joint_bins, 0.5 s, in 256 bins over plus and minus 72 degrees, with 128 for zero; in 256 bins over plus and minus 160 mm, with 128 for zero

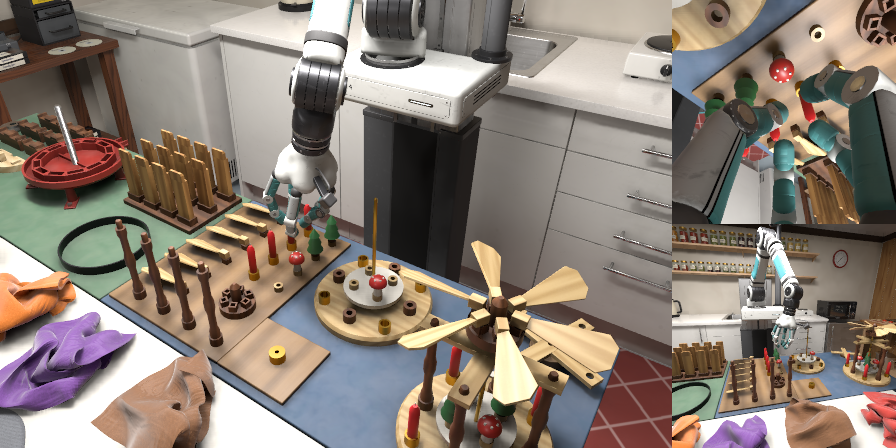R joints -18 27 112 -16 44 118, 549 101 981, 0 -20 -98, 4 -98 20, 28, tips 0 -8 147, 31 -10 146, 17 23 147, -17 23 147, -25 -8 147. Torso joints 753. Base. Camera 1142 616 1509, -66 -49 -57, -58 81 -2

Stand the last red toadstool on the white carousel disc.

128 128 128 128 128 128 74 128 125 128 128 128 128 130 132 128 126 131 128 128 128 128 128 128 128 128
